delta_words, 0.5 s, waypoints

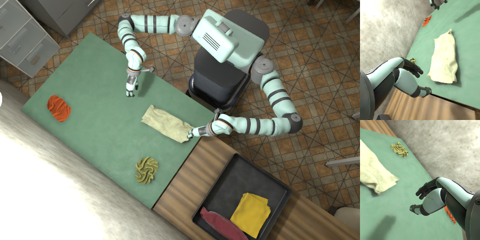R -242 1121 433, -3 100 -5, -45 -6 -89, 26, tips 12 20 105, 18 59 106, 4 58 105. L 67 1133 216, -8 100 -2, 97 8 21, 38, tips 12 -14 105, 18 -65 105, 3 -65 105. Base. Camera 1245, -1 97 25, 100 1 0

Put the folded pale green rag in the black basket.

R left 1 down 1 tipaway 0 open 1t500499500i500500500m500500500 L left 112 down 35 away 64 cw 33 tipright 3 open 1t500501500i500499500m500499500 B500500500
